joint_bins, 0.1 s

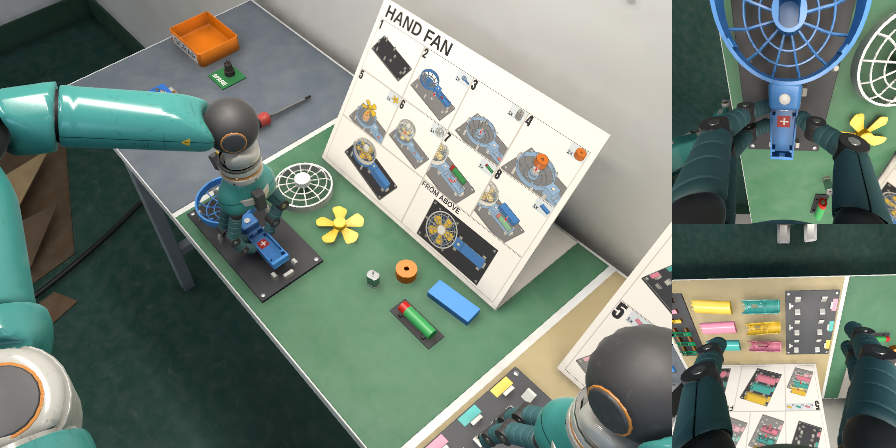R joints 125 65 -70 114 112 -96 -11, 423 -118 214, 0 0 -100, 0 100 0, 126, tips 0 -75 146, 12 74 147, -12 74 147. L joints 107 102 -94 108 -81 72 26, 448 428 46, 0 1 -100, 100 -3 0, 24, tips 0 20 145, 12 -20 147, -12 -20 147. Torso joints 394. Base. Camera 190 -123 814, 37 49 -79, 76 -65 -5

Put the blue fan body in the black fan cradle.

128 128 128 128 128 128 128 255 128 128 128 128 128 128 128 128 128 128 126 128 128 127 129 129 19 128 128 128 128 128 128 128 128 128 128 128 128 128
